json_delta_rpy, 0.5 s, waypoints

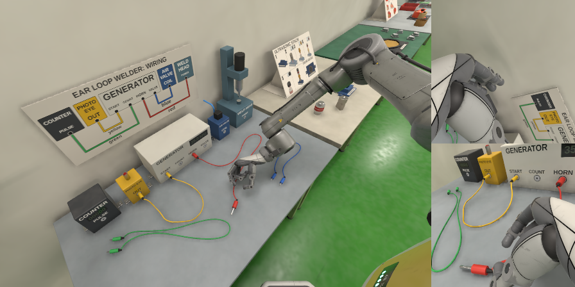R 502 -167 56, -27 69 -67, 94 35 -2, 12, tips 16 30 122, 18 72 124, 7 47 80, -11 43 71. L 535 385 475, 62 -77 -14, -66 -61 44, 104, tips 9 10 133, 25 -112 135, 6 -113 135, -11 -113 131. Base. Camera 248 144 704, 54 -45 -71, -70 -71 -7

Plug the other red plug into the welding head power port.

{"right": {"position": {"x": -4.2, "y": 8.6, "z": -7.7}, "rotation": {"roll": -0.8, "pitch": 0.0, "yaw": 0.5}, "thumb": {"thumb_x": 0.1, "thumb_y": 0.5, "thumb_z": -0.6}, "index": {"index_x": 0.2, "index_y": 0.1, "index_z": 0.4}, "middle": {"middle_x": 0.0, "middle_y": 0.0, "middle_z": 0.1}, "ring": {"ring_x": 0.0, "ring_y": 0.3, "ring_z": -0.2}}, "left": {"position": {"x": -0.3, "y": 0.0, "z": 0.1}, "rotation": {"roll": 0.0, "pitch": -0.1, "yaw": 0.0}}}
